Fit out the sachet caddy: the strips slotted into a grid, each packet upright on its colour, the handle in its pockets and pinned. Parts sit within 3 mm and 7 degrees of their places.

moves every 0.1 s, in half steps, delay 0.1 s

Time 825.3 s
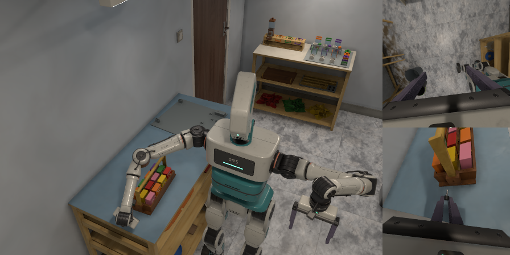C538 R410862520491576564582543461014e434774540 L610778431500600500413500549128e668745464

R500500500
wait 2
R510498497500498500500
R517496495500494500500
R521494494500494500500
R519496494499496498500
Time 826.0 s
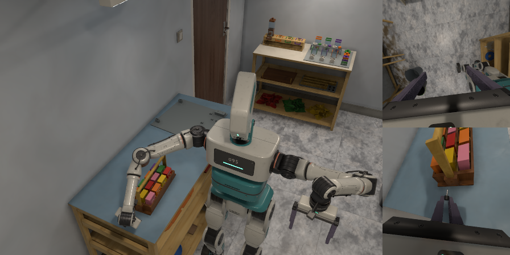C538 R412862520489576564583543463014e434773540 L610778431500600500413500549128e668745464

R512500497
R504504499
hold
R499504498
hold
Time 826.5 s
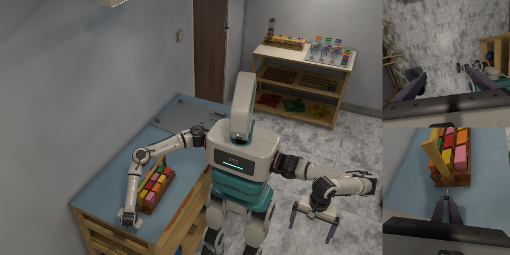C538 R414862519489577563584542464014e434773540 L610778431500600500413500549128e668745464

hold
hold
R504500507
R509500516
R510500520
R510500520e493492512
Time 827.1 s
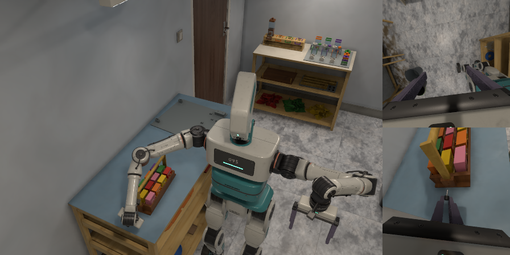C538 R415862521489577563583542464014e433773542 L610778431500600500413500549128e668745464

R507500517e495490512
R504500513
R503500510
R502500508
R504500507
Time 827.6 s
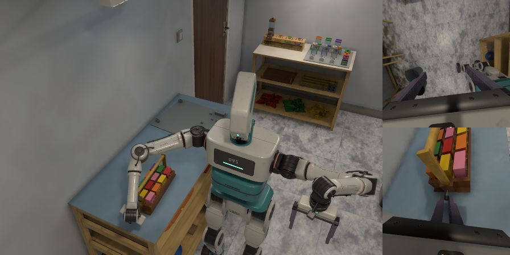C538 R417863525489577563583542464014e431771546 L610778431500600500413500549128e668745464

R505500511
R506500515
R509500516
R506500515
R506500513
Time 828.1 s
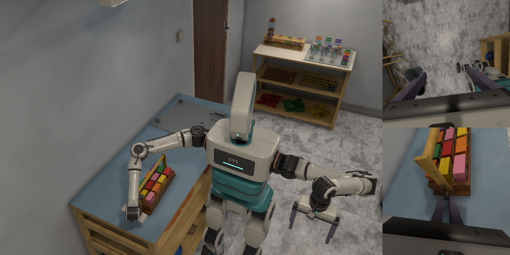C538 R418863528488577563583542464014e430770549 L610778431500600500413500549128e668745464

R505500511
R504500507
hold
hold
R500498500500500500512
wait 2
